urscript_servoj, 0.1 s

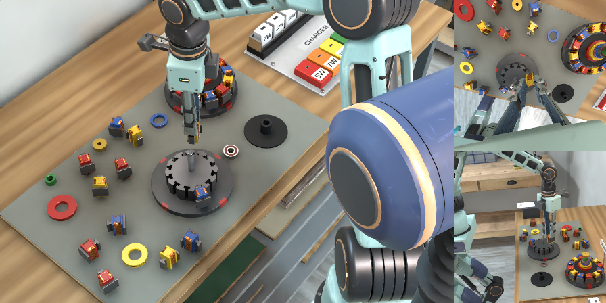R joints 46 28 40 102 -21 57 -30, 491 -121 144, 0 1 -100, 53 -85 -1, 19. Torso joints 305. Base. Camera -115 505 1106, 41 -49 -77, -77 -64 0
servoj([0.8080, 0.4870, 0.7053, 1.7878, -0.3611, 1.0020, -0.5224])
rq_move(220)
set_torso([0.305])
set_base([0.000, 0.000, 0.0000])

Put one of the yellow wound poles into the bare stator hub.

servoj([0.8084, 0.5117, 0.6871, 1.8063, -0.3912, 0.9628, -0.4834])
rq_move(254)
set_base([0.000, 0.000, 0.0001])
